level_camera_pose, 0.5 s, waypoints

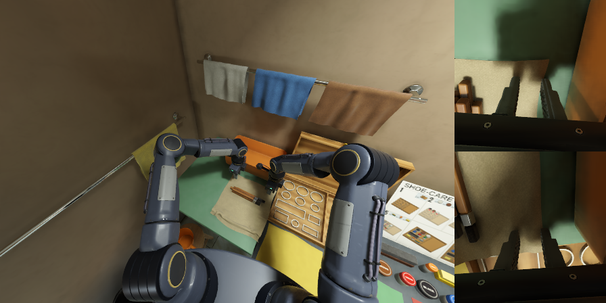R 228 715 423, 2 100 4, 50 -4 86, 27. L 57 714 521, 2 100 3, 50 -4 86, 27. Base. Head 15 45. Camera 736, 0 71 70, 100 0 0
R557679356502600504550496586027 L514679380502600503550496586027 B500500500 E500500

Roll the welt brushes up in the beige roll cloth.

R557681356504600507550492586024 L514681381504600507550492586024 E501500
